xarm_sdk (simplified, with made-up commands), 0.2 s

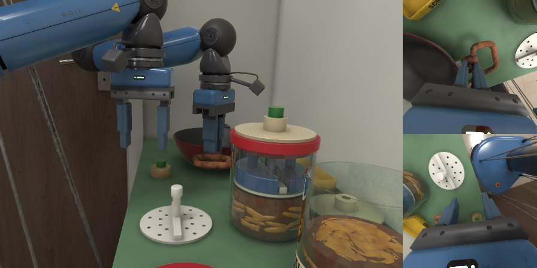R 278 -147 122, 0 0 -100, -94 34 0, 54. L 431 -57 81, 0 0 -100, -74 -67 0, 14. Base. Camera 239 -651 252, 26 94 -23, 96 -26 3
right.set_servo_cartesian([278.2, -147.2, 122.1, 179.9, 0.0, -109.9])
right.set_gripper_position(488)
left.set_servo_cartesian([431.2, -57.4, 81.5, -180.0, 0.0, -47.7])
left.set_gripper_position(127)
base.move(0.0, 0.0, 0.0)

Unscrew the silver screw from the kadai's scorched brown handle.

right.set_servo_cartesian([278.2, -147.2, 122.1, 179.7, 0.0, -109.9])
left.set_servo_cartesian([431.5, -57.5, 81.2, -180.0, 0.0, -51.0])
base.move(0.2, 0.0, 0.0)
